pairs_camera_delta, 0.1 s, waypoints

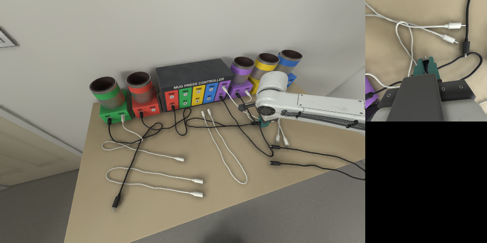R 373 5 563, 38 53 76, 3 81 -58, 16. Base. Head -14 54. Camera 498, 0 -58 -81

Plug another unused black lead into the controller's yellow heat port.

position x=-56 y=-44 z=-44 rotation rx=-0.4 ry=-10.9 rz=-15.0 grip=-16 | base forward=+0 left=+0 turn_left=+0.0 | head pan=-0.1 tilt=+0.0
